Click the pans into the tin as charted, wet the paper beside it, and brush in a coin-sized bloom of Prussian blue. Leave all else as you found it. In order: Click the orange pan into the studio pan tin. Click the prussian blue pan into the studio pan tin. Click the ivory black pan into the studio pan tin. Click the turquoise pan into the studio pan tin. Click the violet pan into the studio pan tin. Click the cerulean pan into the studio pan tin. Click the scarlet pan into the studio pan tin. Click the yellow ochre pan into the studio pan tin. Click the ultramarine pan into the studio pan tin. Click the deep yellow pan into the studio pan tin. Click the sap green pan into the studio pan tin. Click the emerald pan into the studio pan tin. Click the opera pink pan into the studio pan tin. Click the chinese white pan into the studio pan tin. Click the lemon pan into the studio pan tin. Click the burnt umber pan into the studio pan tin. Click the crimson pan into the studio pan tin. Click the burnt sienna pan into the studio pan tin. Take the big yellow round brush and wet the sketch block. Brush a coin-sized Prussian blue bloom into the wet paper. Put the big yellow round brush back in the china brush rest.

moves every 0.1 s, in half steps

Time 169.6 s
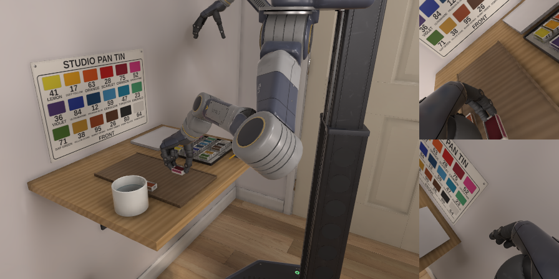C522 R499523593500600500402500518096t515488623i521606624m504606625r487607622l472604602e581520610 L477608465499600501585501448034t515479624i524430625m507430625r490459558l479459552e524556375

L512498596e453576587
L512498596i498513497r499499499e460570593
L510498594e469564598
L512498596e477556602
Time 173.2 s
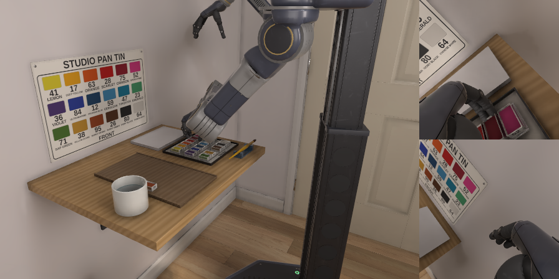C522 R499523593500600500402500518096t515488623i521606624m504606625r487607622l472604602e582520610 L484619549499600501585502447034t515479624i523430625m507430625r490458556l478459551e499570455

L501514499
L500518497e499498501
L501522496
L501522496
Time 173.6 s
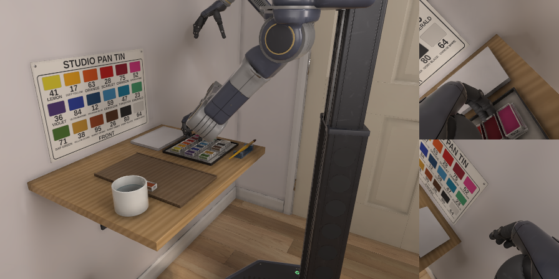C522 R500522593500600500402500518096t515488623i521606624m504606625r487607622l472604602e581520610 L484619549498600502585503447034t515480624i523431625m507431624r490458556l478459551e498570455

hold
hold
L501510496t501485497i500506499m499506499
L501502496t500499500i500499500m500500501
L501498496t500502500i500499500m500499500
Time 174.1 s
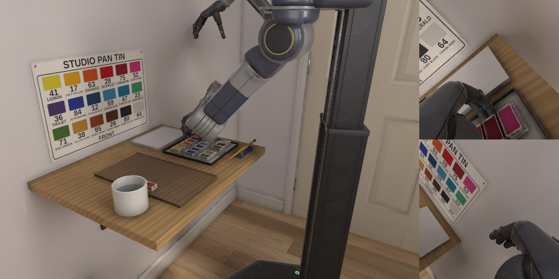C522 R499523593500600500402500518096t515488623i521606624m504606625r487607622l472604602e581520610 L484619549499600501585502447037t515482624i523430625m506430625r490458556l478459551e498570455

L503496497t500502500i500497500m500497500
L504494496t500503500i500496500m500496499
L503490497
L501480496i500497500r500501502l500501501
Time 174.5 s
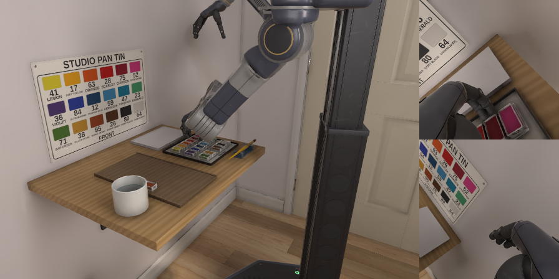C522 R499523593500600500402500518096t515488623i521606624m504606625r487607622l472604602e582520610 L484618549499600501585502448043t515484624i523426625m507426624r490458556l478459551e498570455

L501470496t500499500m500498501r500501504l500501503
L498464487m500498501r500501507
L494462476i500499500r500501506l501501506
L489470458e489504467
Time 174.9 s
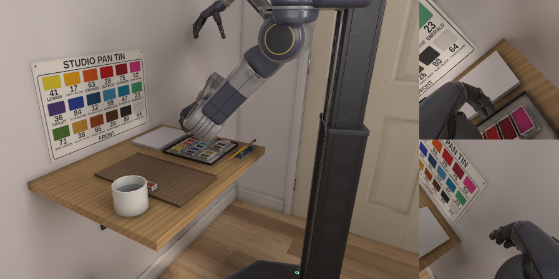C522 R499523593500600500402500518096t515488623i521606624m504606625r487607622l472604602e582520610 L483611547498600501585502448044t515483624i523424625m507424625r490460562l478460555e497570453

L483482437r500500502e495512448
L476490418500498500500r500500502l500500502e507520429
L473494407r500500502e518524417
L473498401500498500500e527524415
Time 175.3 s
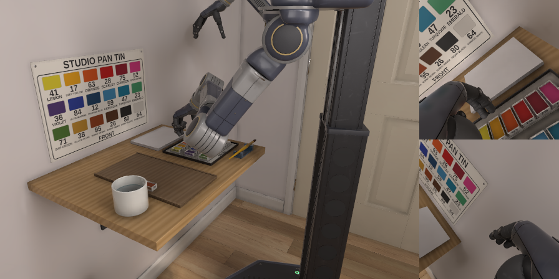C522 R499523593500600500402500518096t515488623i521606624m504606625r487607622l472604602e582520610 L477608527498600502586502448044t515483624i523424625m507424625r490460565l478460559e498574438

L473498401497496500500e536522417
L471498403e542520422
L471500403500498500500e546516423
L470500401500498500500e551510425
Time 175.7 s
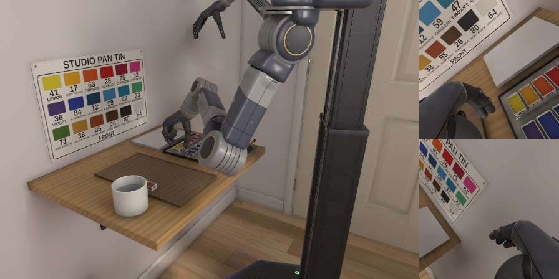C522 R499523593500600500402500518096t515488623i521606624m504606625r487607622l472604602e582520610 L471608506498600502587502450044t515483624i523424625m507424625r490460566l478460559e508579419

L470500401e549502429
L471500400499496499500e542494431
L470500398e538488430
L470500398e534480428
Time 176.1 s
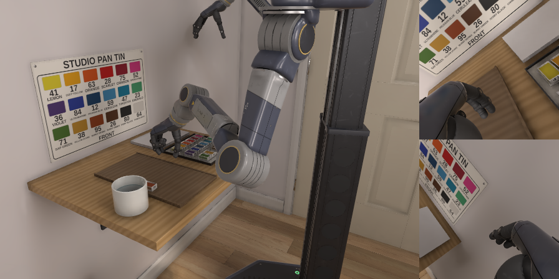C522 R499523593500600500402500518096t515488623i521606624m504606625r487607622l472604602e582520610 L464608485498600501588502452044t515483624i523424625m507424625r490460566l478460559e519578404

L471500400500498500500e533474430
L470500401500496500500e531468434
L471502403e529464440
L475504414500498500500e527468449
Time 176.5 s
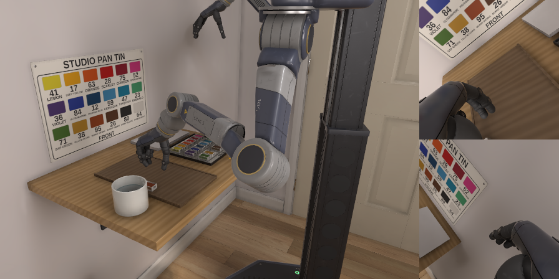C522 R499523593500600500402500518096t515488623i521606624m504606625r487607622l472604602e582520610 L458608466498600501588502453044t515483624i523424625m507424625r490460566l478460559e526571389

L480506429500498500500e522474463
L486512450e516482476
L492514469500498500500e511490488
L498510485
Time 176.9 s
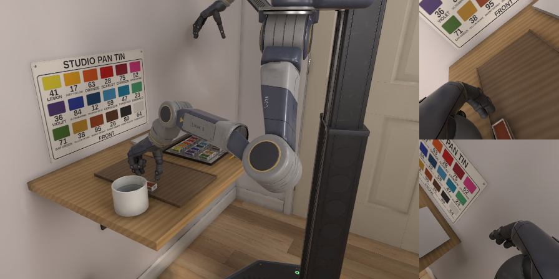C522 R499523593500600500402500518096t515488623i521606624m504606625r487607622l472604602e582520610 L455611454498600501589502454044t515483624i523424625m507424625r490460566l478460559e530567383

hold
hold
hold
L467498519504500511500
L440500532510500519500
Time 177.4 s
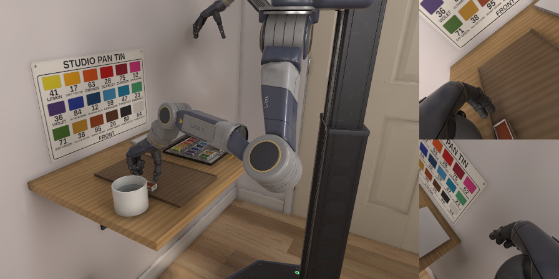C522 R499523593500600500402500518096t515488623i521606624m504606625r487607622l472604602e582520610 L452611456495600502589505454044t515483624i523424625m507424625r490460566l478460559e530568384

L458512524507500514500
L485520508
L500518500
L501512499501500501500
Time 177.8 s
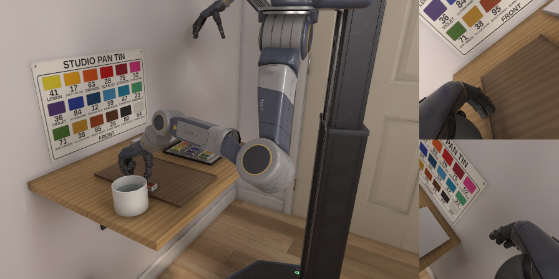C522 R499523593500600500402500518096t515488623i521606624m504606625r487607622l472604602e582520610 L446614459490599505588512455044t515483624i523424625m507424625r490460566l478460559e528571387

L490506505
L477502511
L470498516
L472498513
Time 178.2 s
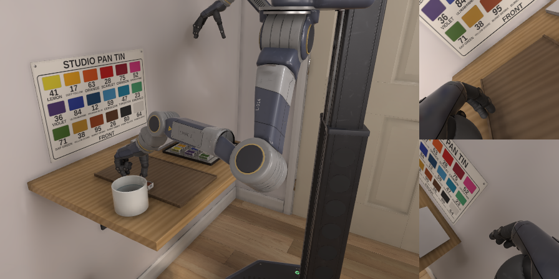C522 R499523593500600500402500518096t515488623i521606624m504606625r487607622l472604602e582520610 L441615461489599505588512455044t515483624i523424625m507424625r490460566l478460559e524571390

L485498508
L497496500
L503488497
L510478495499500499500
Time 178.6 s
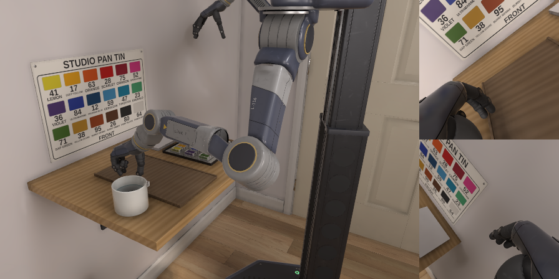C522 R499523593500600500402500518096t515488623i521606624m504606625r487607622l472604602e582520610 L439614462489599505588512455044t515483624i523424625m507424625r490460566l478460559e522571390

L536480481495500490500
L562486466492500482500e517480469
L549494474493500486500
L521498489
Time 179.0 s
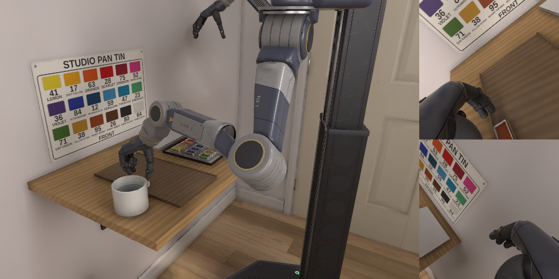C522 R499523593500600500402500518096t515488623i521606624m504606625r487607622l472604602e582520610 L448611458498600501589503454044t515483624i523424625m507424625r490460566l478460559e524568386

hold
hold
hold
hold
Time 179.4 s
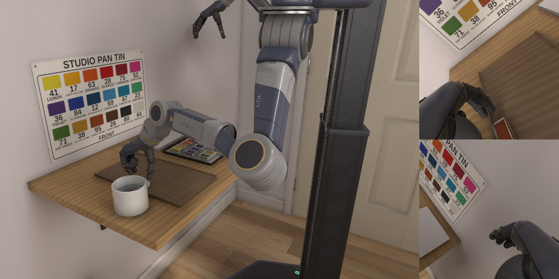C522 R499523593500600500402500518096t515488623i521606624m504606625r487607622l472604602e582520610 L449611458498600501589502454044t515483624i523424625m507424625r490460566l478460559e524568386

L501512499
L503526500
L503530500
L500524500
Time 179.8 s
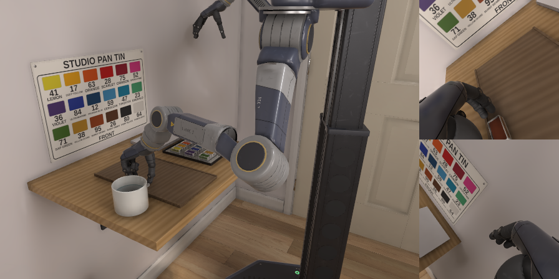C522 R499523593500600500402500518096t515488623i521606624m504606625r487607622l472604602e582520610 L449615458499600501589502454044t515483624i523424625m507424625r490460566l478460559e525569387

L501516499
L501508499
L501502499
hold
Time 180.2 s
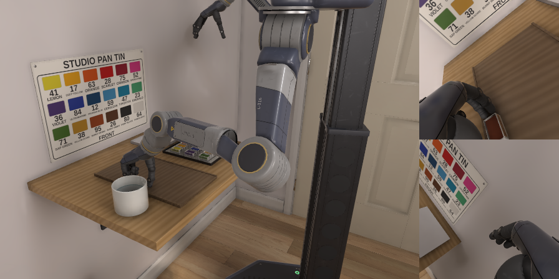C522 R499523593500600500402500518096t515488623i521606624m504606625r487607622l472604602e582520610 L449618458498600501589502454044t515483624i523424625m507424625r490460566l478460559e526570387

hold
Lt500496500i500504500m500504500
Lt500495500i500505500
Lt500495500m500504500
Lt500499500i500504500m500505500
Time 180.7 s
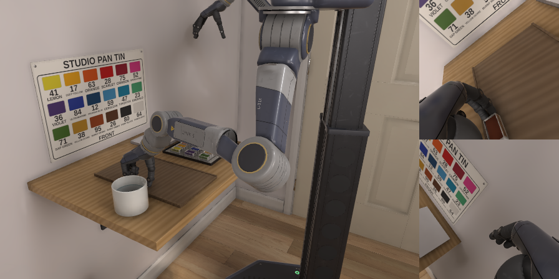C522 R499523593500600500402500518096t515488623i521606624m504606625r487607622l472604602e582520610 L449618458498600501589502454038t515480625i524428625m507427625r490460566l478460559e526570387

Lt500494499i500502499m500502499
Lt501483497i499507499m499507498r500500498l501500498
Lt502472492i499511497m499510496r500500497
Lt502472492i499513497m499512496l501500497
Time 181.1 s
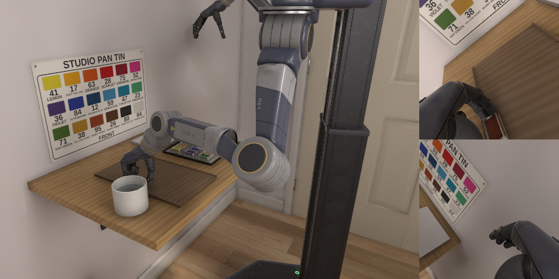C522 R499523593500600500402500518096t515488623i521606624m504606625r487607622l472604602e582520610 L449618458498600501589502454034t515478624i524428625m506428625r490460564l479460557e526570387

L501498499t502472491i499515496m500514495r500500497
L501488499r500500497l500500498
L503478500500502500500l500500498
L510466506r500500497l500499498
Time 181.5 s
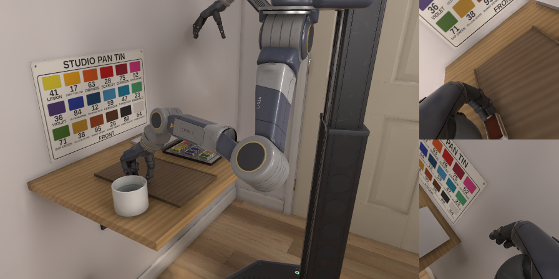C522 R499523593500600500402500518096t515488623i521606624m504606625r487607622l472604602e582520610 L449615458499600501589502454034t515478624i524429625m507428625r490460561l479460555e525569387

L518460516
L527468529r500499497l500499498
L539480543
L553488558500502500500e497518524
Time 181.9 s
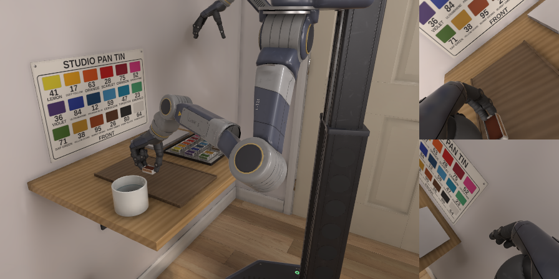C522 R499523593500600500402500518096t515488623i521606624m504606625r487607622l472604602e582520610 L456609466498600501589502454034t515478624i524429625m507428625r490459558l478459553e525571389

L561492567r500499499l500499498e496522531
L565496571500502500500
L567498572
L565498571500504500500r500499499
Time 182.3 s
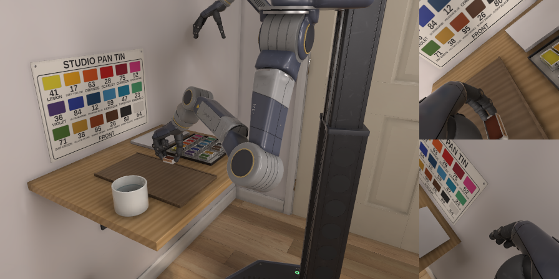C522 R499523593500600500402500518096t515488623i521606624m504606625r487607622l472604602e582520610 L470608482498600501588502452034t515478624i524429625m507428625r490458557l478458551e525576397

L565498568
L565500568
L564500570500502500500
L565500571
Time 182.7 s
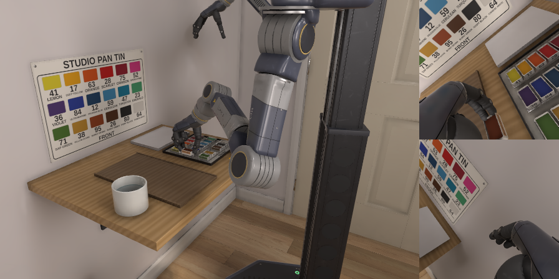C522 R499523593500600500402500518096t515488623i521606624m504606625r487607622l472604602e582520610 L482608495498600501587502451034t515478624i524429625m507428625r490458556l478458551e526583410

L562500568500502500500
L548502551
L533502532
L524500524503502500500
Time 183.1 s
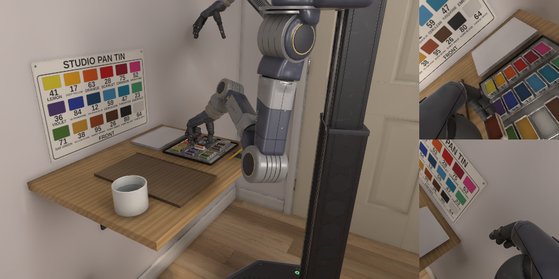C522 R499523593500600500402500518096t515488623i521606624m504606625r487607622l472604602e582520610 L493608508498600500587501450034t515478624i524429625m507428625r490458556l478458551e534587423

L524500524
L527502524500502500500e516506527
L535506533t504472491r499499500
L538508542
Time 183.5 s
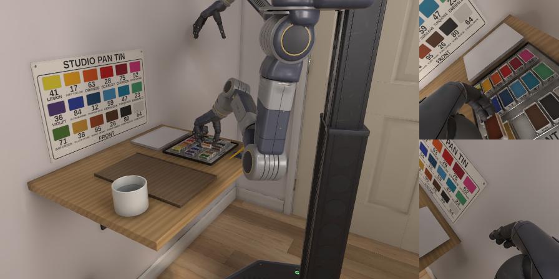C522 R500523593500600500402500518096t515488623i521606624m504606625r487607622l472604602e581520610 L499609515498600500586502449034t516478624i524429625m507428625r490457556l478458551e534588428

L532514536
L524520524
L515516510
hold
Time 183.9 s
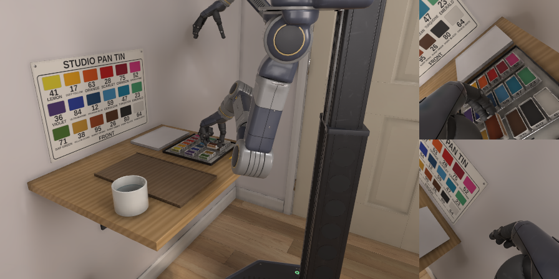C522 R499523593500600500402500518096t515488623i521606624m504606625r487607622l472604602e581520610 L503613520499600500586501449034t517478624i524428625m507429625r489457556l478458551e527587431

hold
hold
L500508497500504500500
L500518497500506500500t502472492
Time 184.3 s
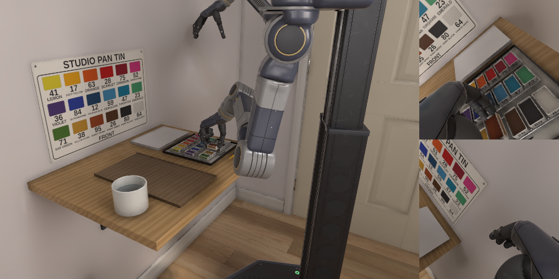C522 R499523593500600500402500518096t515488623i521606624m504606625r487607622l472604602e581520610 L503614520499600500585501447034t516478624i524428625m507429625r489457556l478458551e529588430

L503518497
L504514498
L501512499
L500512497
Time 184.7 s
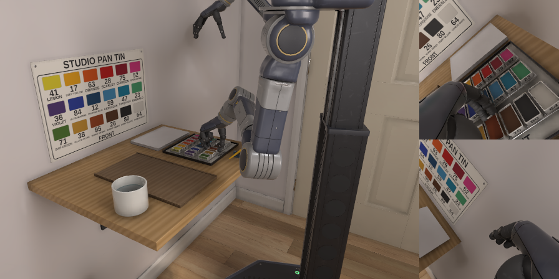C522 R499523593500600500402500518096t515488623i521606624m504606625r487607622l472604602e581520610 L503618520499600501585501447034t516478624i524429625m507429625r489457556l478458551e532588429

L500514497
L503514497
L503516497e511500496
L503520497e511500496
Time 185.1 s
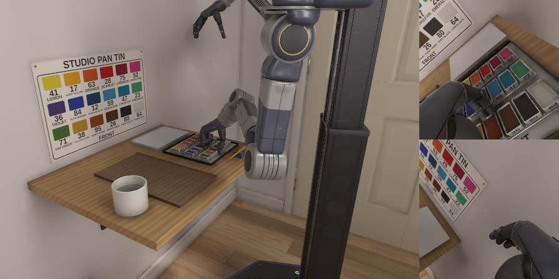C522 R500522593500600500402500518096t515488623i521606624m504606625r487607622l472604602e581520610 L503619520498600501585502447034t516478624i524429625m507429624r489457556l478458551e535588429

L503520497e510502498
hold
L501518499499500499500
hold
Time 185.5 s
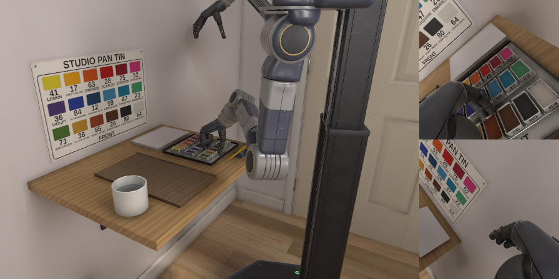C522 R500523593500600500402500518096t515488623i521606624m504606625r487607622l472604602e581520610 L503619520498600502584503447034t516478624i524429625m507429624r489457556l478458551e536588429

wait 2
Rr500499500
Ri501500500m501500500r500480501l501492504
Ri502500500m502500500r501448487l503463506
Rr502437457l507439486
